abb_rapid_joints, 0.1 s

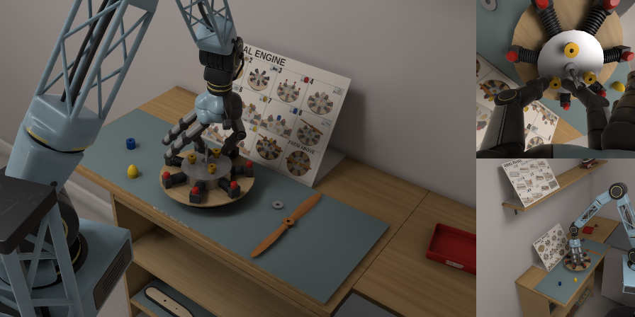R joints 44 27 32 120 -17 37 -120, 588 -146 1014, 2 6 -100, -48 88 5, 21, tips 0 -23 176, 30 124 157, 0 20 178, -30 124 157. Torso joints 560. Base. Camera -526 -553 1844, 77 24 -59, 31 -95 1
MoveAbsJ [43.8,27.3,31.8,120.1,-17.1,37.3,-120.0], vmax, fine, tool0;
g_MoveTo 20.5;
Set_thumb [0.0,-23.5,175.8];
Set_index [30.3,124.0,157.3];
Set_middle [0.0,20.3,177.5];
Set_ring [-30.3,124.1,157.2];
Set_torso [560.2];
Set_base [0.0,0.0,0.0];

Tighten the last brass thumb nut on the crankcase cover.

MoveAbsJ [41.8,26.8,29.2,120.0,-14.8,37.0,-112.1], vmax, fine, tool0;
g_MoveTo 1.8;
Set_thumb [0.0,-13.5,172.8];
Set_index [30.3,117.0,163.3];
Set_middle [0.0,5.3,172.5];
Set_ring [-30.3,117.1,163.2];
